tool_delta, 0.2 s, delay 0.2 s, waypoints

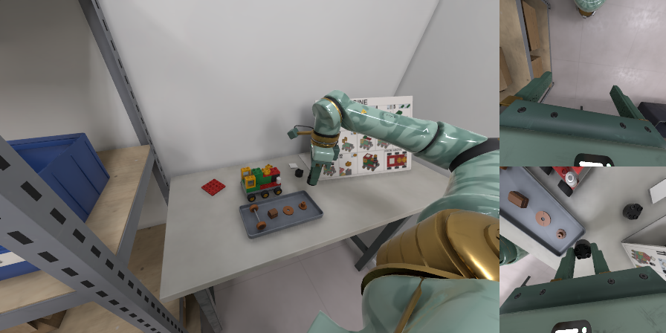R 201 336 407, 1 100 -1, 25 1 97, 30. L -401 276 -335, 1 100 0, 20 0 -98, 110. Base. Head -42 36. Camera 428, 0 59 81, 100 0 0

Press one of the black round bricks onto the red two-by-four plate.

R562514471499501565471 L499500500500500501500 B500500500 E500500
